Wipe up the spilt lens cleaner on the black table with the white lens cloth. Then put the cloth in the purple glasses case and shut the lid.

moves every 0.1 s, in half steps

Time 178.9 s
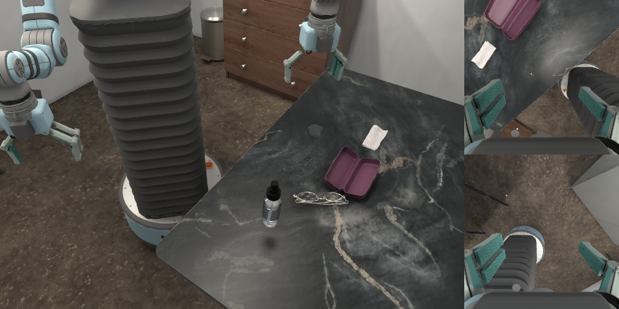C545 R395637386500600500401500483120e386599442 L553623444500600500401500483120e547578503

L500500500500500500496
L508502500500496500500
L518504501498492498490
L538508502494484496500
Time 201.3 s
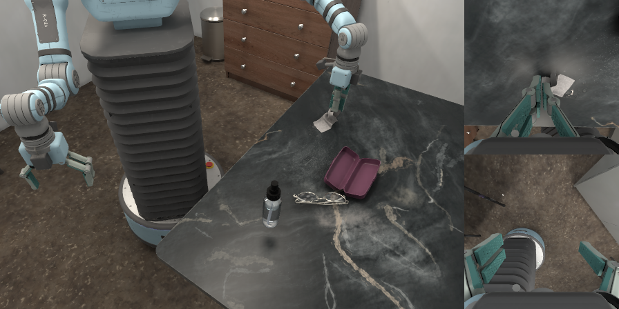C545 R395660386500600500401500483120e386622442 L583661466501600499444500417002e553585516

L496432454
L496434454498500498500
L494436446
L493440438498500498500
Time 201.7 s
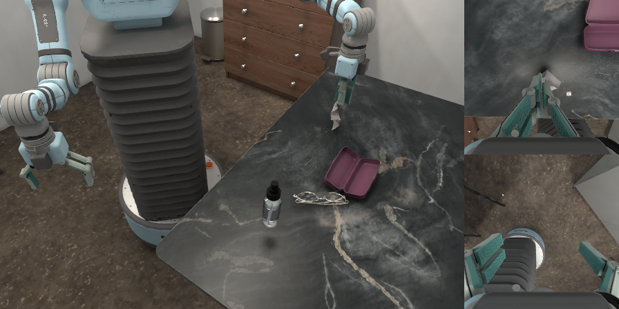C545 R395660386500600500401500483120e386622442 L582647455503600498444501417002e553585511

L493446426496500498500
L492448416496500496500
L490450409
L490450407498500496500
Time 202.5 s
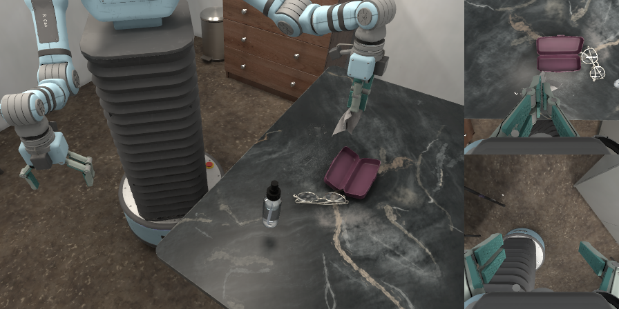C545 R395660386500600500401500483120e386622442 L579629423506600496444500417002e542593473

L491480430496500494500
L493482430
L495482434
L495484440498502496500
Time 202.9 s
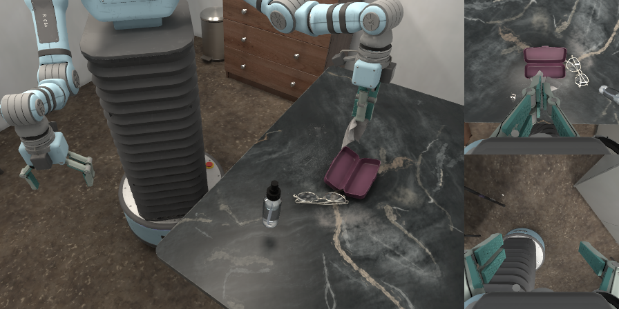C545 R395660386500600500401500483120e386622442 L578626409508600495444500417002e536584459

L494486450
L496488466
L497492482
L500496492498500498500
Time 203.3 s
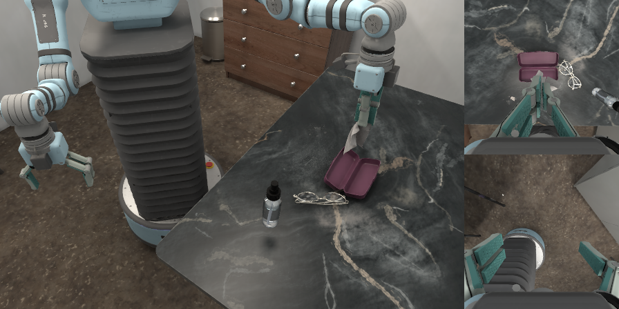C545 R395660386500600500401500483120e386622442 L577624404509599494443500418002e533573452

L502500498498500498500
hold
hold
hold
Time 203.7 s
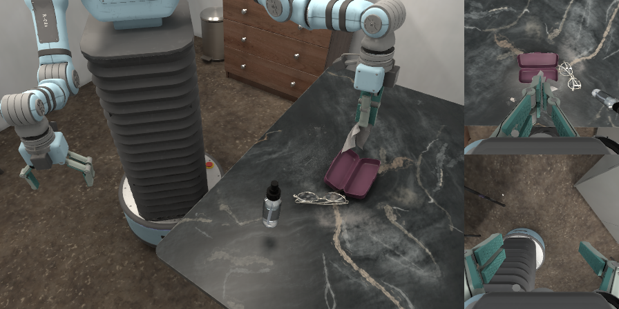C545 R395660386500600500401500483120e386622442 L578624404510599493443500418002e533574452

hold
hold
hold
hold
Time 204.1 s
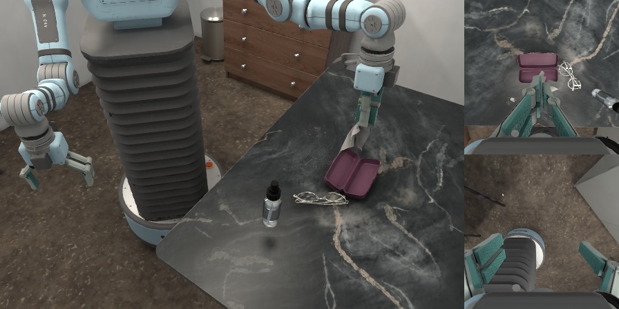C545 R395660386500600500401500483120e386622442 L578624404510599493443500418002e533574452

hold
hold
hold
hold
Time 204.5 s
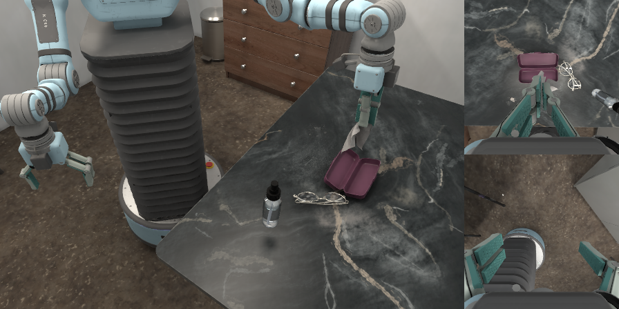C545 R395660386500600500401500483120e386622442 L578624404510599493443500418002e533574452

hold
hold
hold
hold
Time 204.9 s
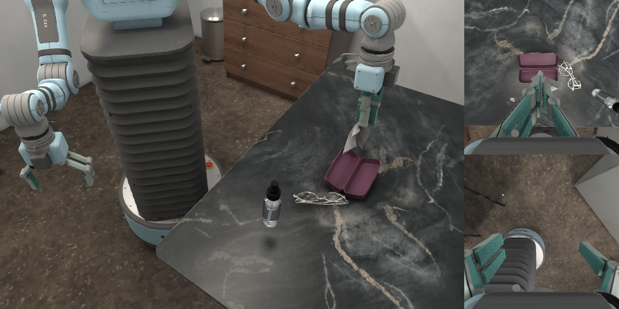C545 R395660386500600500401500483120e386622442 L578624404510599493443500418002e533574452

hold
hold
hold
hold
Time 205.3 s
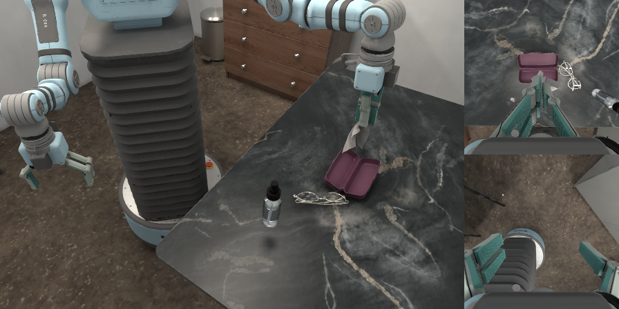C545 R395660386500600500401500483120e386622442 L578624404510599493443500418002e533574452

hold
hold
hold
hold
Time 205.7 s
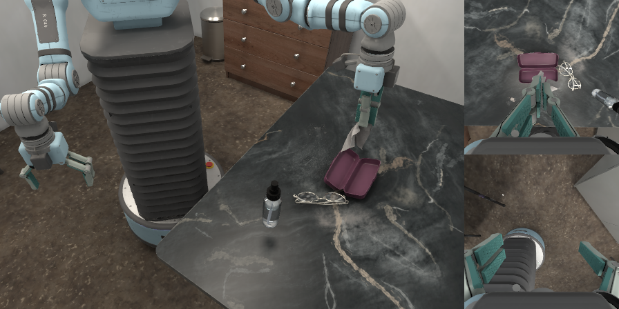C545 R395660386500600500401500483120e386622442 L578624404510599493443500418002e533574452

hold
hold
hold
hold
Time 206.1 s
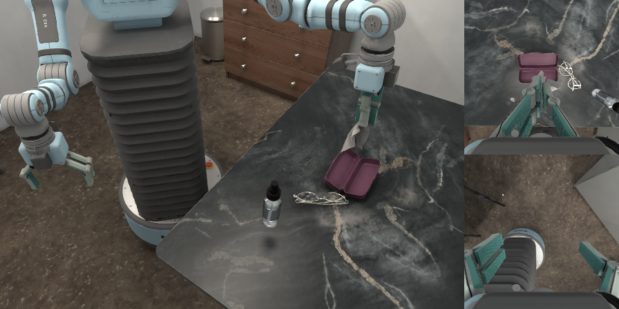C545 R395660386500600500401500483120e386622442 L578624404510599493443500418002e533574452

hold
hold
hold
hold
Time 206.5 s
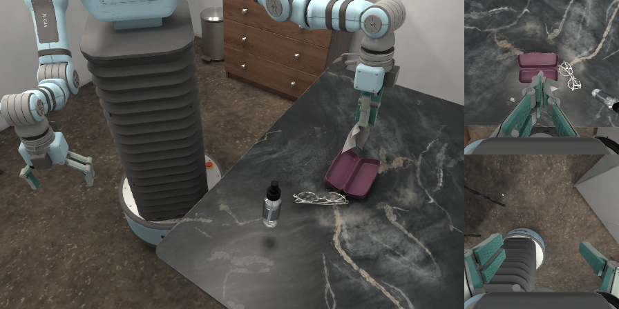C545 R395660386500600500401500483120e386622442 L578624404510599493443500418002e533574452

R500502500 L498502500
R500510500e500510500 L498510500e500510500
R500524500e500524500 L500524500e500522500
R500538502e500540500 L500538500e500536500
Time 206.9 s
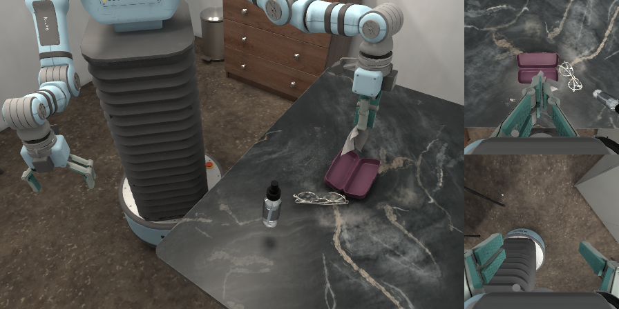C545 R395664386500600500401500483120e386624442 L577628404510599493443500418002e532576452

R500548500e500546502 L500548500e500546500
R500552500e500546502 L500552500e500548500
R500550500e500546502 L500548500e500546500
R500544500e500544500 L500542500e500544500
